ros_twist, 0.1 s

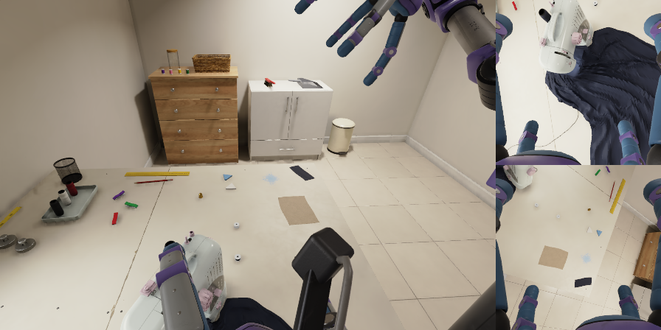R 383 -414 617, 57 -26 -78, -45 -89 -4, 195, tips 0 -110 179, 109 0 179, 0 109 179, -109 0 179. L 737 7 403, 2 -65 -76, -97 -20 15, 195, tips 0 110 179, 110 0 179, 0 -110 179, -110 0 179. Camera 737 91 675, -24 -81 -54, -96 28 1

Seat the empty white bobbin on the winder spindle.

right_twist: {linear: {x: 0.000, y: 0.000, z: 0.000}, angular: {x: 0.00, y: 0.00, z: 0.00}}
right_gripper: {position: 0.194}
right_thumb: {thumb_x: 0.000, thumb_y: 0.035, thumb_z: 0.005}
right_index: {index_x: 0.000, index_y: 0.000, index_z: 0.000}
right_middle: {middle_x: 0.000, middle_y: -0.055, middle_z: 0.010}
right_ring: {ring_x: 0.055, ring_y: 0.000, ring_z: 0.010}
left_twist: {linear: {x: 0.000, y: 0.000, z: 0.000}, angular: {x: 0.00, y: 0.00, z: 0.00}}
left_gripper: {position: 0.195}
left_thumb: {thumb_x: 0.000, thumb_y: 0.000, thumb_z: 0.000}
left_index: {index_x: 0.000, index_y: 0.000, index_z: 0.000}
left_middle: {middle_x: 0.000, middle_y: 0.000, middle_z: 0.000}
left_ring: {ring_x: 0.000, ring_y: 0.000, ring_z: 0.000}
